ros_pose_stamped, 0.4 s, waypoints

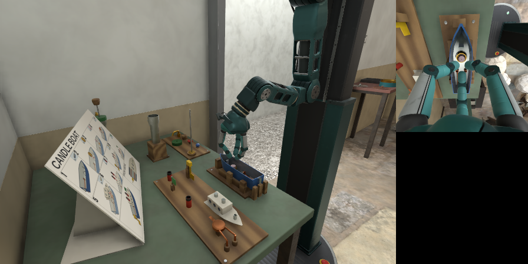R 338 -43 102, 0 0 -100, -85 53 0, 14, tips 0 -15 153, 13 8 153, -13 8 152. Base. Camera 811 435 460, -52 -77 -38, -82 57 -3
pose: {position: {x: 0.3377, y: -0.0427, z: 0.1018}, orientation: {x: -0.486, y: 0.874, z: -0.001, w: 0.000}}
gripper: {position: 0.0140}
thumb: {thumb_x: 0.0000, thumb_y: -0.0151, thumb_z: 0.1529}
index: {index_x: 0.0133, index_y: 0.0077, index_z: 0.1530}
middle: {middle_x: -0.0134, middle_y: 0.0077, middle_z: 0.1525}
base: {forward: 0.0000, left: 0.0000, turn_left: 0.000}

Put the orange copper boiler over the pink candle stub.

pose: {position: {x: 0.3379, y: -0.0427, z: 0.1415}, orientation: {x: -0.487, y: 0.874, z: -0.001, w: 0.000}}
gripper: {position: 0.0141}
index: {index_x: 0.0138, index_y: 0.0080, index_z: 0.1533}
middle: {middle_x: -0.0130, middle_y: 0.0076, middle_z: 0.1530}
base: {forward: -0.0002, left: 0.0000, turn_left: 0.000}
